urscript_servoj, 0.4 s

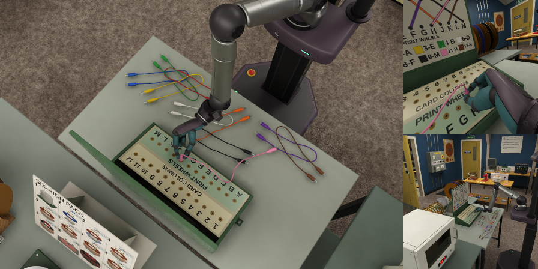R joints 18 72 10 100 -3 -64 47, 670 -60 907, 75 39 -54, 58 -77 26, 0, tips 19 37 123, 18 58 126, 7 45 63, -10 43 56, -22 42 51. Torso joints 791. Base. Camera 908 222 2192, -25 -20 -95, -61 80 -1
servoj([0.3170, 1.2493, 0.1791, 1.7377, -0.0557, -1.1254, 0.8187])
rq_move(255)
set_thumb([0.019, 0.037, 0.123])
set_index([0.018, 0.058, 0.126])
set_middle([0.007, 0.045, 0.063])
set_ring([-0.010, 0.043, 0.056])
set_little([-0.022, 0.042, 0.051])
set_torso([0.791])
set_base([0.000, 0.000, 0.0000])

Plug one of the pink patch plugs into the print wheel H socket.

servoj([0.3036, 1.2734, 0.1759, 1.7192, -0.0334, -1.1399, 0.7976])
set_thumb([0.017, 0.056, 0.116])
set_index([0.020, 0.033, 0.115])
set_ring([-0.010, 0.043, 0.055])
set_little([-0.021, 0.042, 0.051])
set_base([0.000, 0.000, -0.0001])
